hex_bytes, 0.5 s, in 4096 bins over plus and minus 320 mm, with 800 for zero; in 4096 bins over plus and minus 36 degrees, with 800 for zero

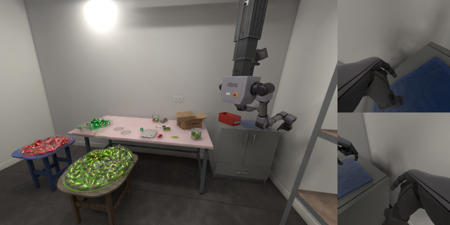R 1274 517 1284, -21 86 46, 96 8 28, 32, tips 15 14 124, 23 78 126, 5 44 74, -11 40 66, -27 38 60. L 1299 515 1580, 0 99 14, -100 -1 6, 32, tips 15 -14 124, 23 -79 126, 5 -44 74, -11 -40 66, -27 -38 60. Base. Camera 1391, 1 26 97, 100 -2 0

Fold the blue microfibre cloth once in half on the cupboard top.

800800800800800800AB8800800800800800800800800800800800800800800800800800800800800800AB480080080080080080080080080080080080080080080098CB35732
